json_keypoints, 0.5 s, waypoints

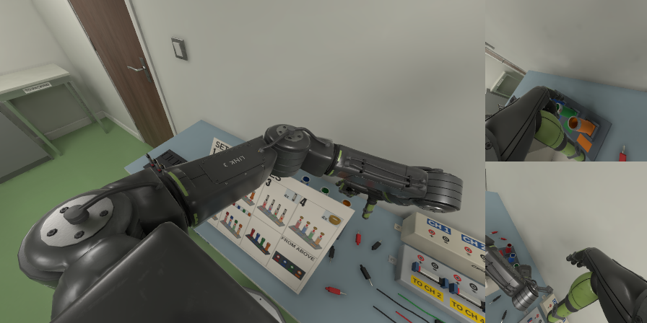R 489 -132 531, -1 -1 -100, 86 50 -1, 96, tips 15 -12 123, 21 106 124, 4 106 125, -13 107 122, -28 104 102. L 522 -40 141, -3 3 -100, -55 -84 -1, 72, tips 15 13 123, 15 -106 123, 6 -44 74, -10 -40 66, -21 -39 59. Base. Head 38 47. Camera 88 47 621, 54 42 -73, 62 -79 0
{"right": {"points": [489.6, -130.8, 651.3, 438.7, -161.0, 531.9, 539.0, -102.7, 530.7], "thumb": [14.9, -12.0, 123.1], "index": [21.1, 105.6, 124.2], "middle": [4.0, 106.3, 125.3], "ring": [-12.5, 106.7, 121.6], "little": [-28.1, 104.4, 102.2]}, "left": {"points": [526.3, -43.8, 260.5, 497.0, -78.2, 140.1, 547.8, -1.1, 141.1], "thumb": [15.0, 12.6, 122.9], "index": [15.3, -105.9, 123.4], "middle": [6.0, -43.6, 74.3], "ring": [-9.7, -40.1, 66.4], "little": [-21.2, -39.5, 59.3]}, "base": [0.0, 0.0, 0.000], "head": [0.662, 0.819]}

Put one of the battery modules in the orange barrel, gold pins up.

{"right": {"points": [489.7, -130.1, 651.3, 438.8, -160.4, 531.9, 539.1, -102.1, 530.7]}, "left": {"points": [522.6, 27.7, 286.1, 497.2, 15.6, 165.8, 546.3, 47.6, 166.5], "thumb": [15.3, -8.7, 124.8], "index": [15.3, -77.4, 125.5], "middle": [6.0, -43.6, 74.2], "ring": [-9.8, -40.0, 66.4], "little": [-21.4, -39.6, 58.9]}}
